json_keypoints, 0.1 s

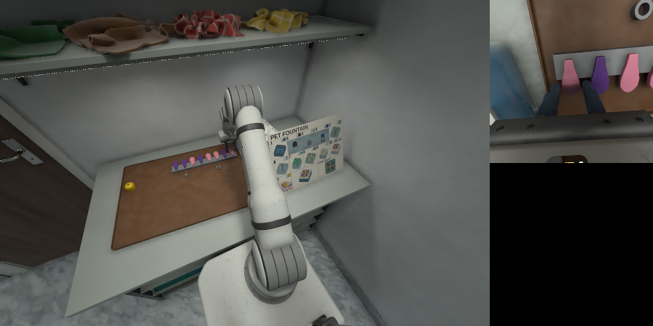R 689 -106 39, -1 1 -100, 8 100 1, 35. Base. Camera -4 117 706, 61 -28 -74, -41 -91 0
{"arm": {"points": [689.5, -106.4, 159.3, 686.6, -133.3, 39.2, 691.1, -78.1, 39.5]}, "base": [0.0, 0.0, 0.000]}

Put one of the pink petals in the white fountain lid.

{"arm": {"points": [688.4, -106.0, 154.0, 687.9, -115.9, 34.0, 689.6, -95.5, 34.0]}, "base": [-0.1, 0.0, 0.000]}
